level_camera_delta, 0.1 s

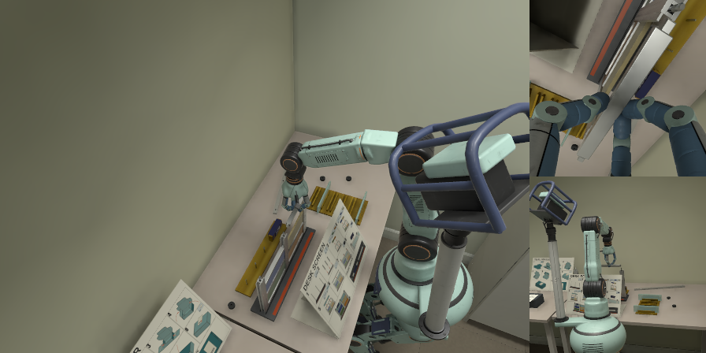R 38 981 784, 0 100 0, -89 0 45, 10, tips 0 -17 147, 7 9 143, -6 9 143. Base. Camera 1266, -6 72 69, 100 8 0

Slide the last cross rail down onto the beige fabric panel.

R491522495499500501490t500519490i495486494m506485493 B500500500
